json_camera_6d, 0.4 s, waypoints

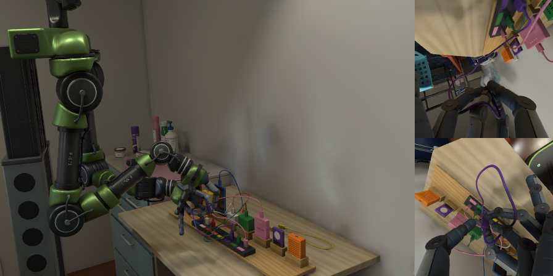R 0 225 1469, 37 88 31, -91 27 31, 67, tips 0 -22 146, 12 103 129, -12 21 147. L -3 249 1482, 71 53 -46, 70 -57 43, 50, tips 0 14 145, 12 -103 128, -12 -3 142. Base. Camera 748, -5 -97 -23
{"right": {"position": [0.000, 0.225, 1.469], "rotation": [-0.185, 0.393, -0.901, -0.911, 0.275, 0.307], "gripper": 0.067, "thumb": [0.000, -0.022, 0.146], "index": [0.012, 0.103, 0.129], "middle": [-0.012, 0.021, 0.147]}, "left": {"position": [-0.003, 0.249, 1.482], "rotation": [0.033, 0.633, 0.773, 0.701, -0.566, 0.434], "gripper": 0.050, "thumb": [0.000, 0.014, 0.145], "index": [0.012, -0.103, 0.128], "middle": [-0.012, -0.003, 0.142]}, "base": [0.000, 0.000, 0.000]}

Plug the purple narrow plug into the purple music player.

{"right": {"position": [0.000, 0.226, 1.469], "rotation": [-0.186, 0.394, -0.900, -0.910, 0.278, 0.309], "gripper": 0.039, "thumb": [0.000, -0.012, 0.146], "index": [0.012, 0.104, 0.128], "middle": [-0.012, -0.004, 0.136]}, "left": {"position": [-0.004, 0.249, 1.482], "rotation": [0.028, 0.633, 0.774, 0.702, -0.563, 0.435], "gripper": 0.036, "thumb": [0.000, 0.010, 0.145], "index": [0.012, -0.103, 0.128], "middle": [-0.012, 0.003, 0.140]}, "base": [0.000, 0.000, 0.000]}
